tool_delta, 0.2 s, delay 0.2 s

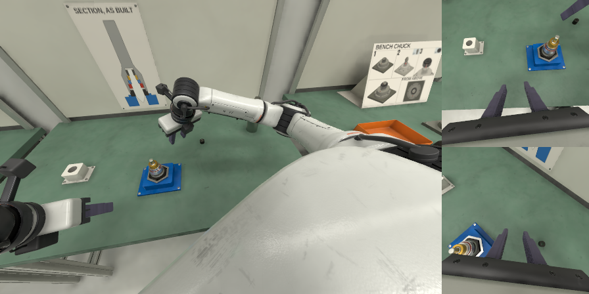R -172 401 428, -34 88 34, 72 0 70, 42. L -330 399 144, -11 89 44, 97 0 25, 49. Base. Camera 1300, 0 73 68, 100 0 0

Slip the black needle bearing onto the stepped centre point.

R480588528491502515500 L500500500 B500500500
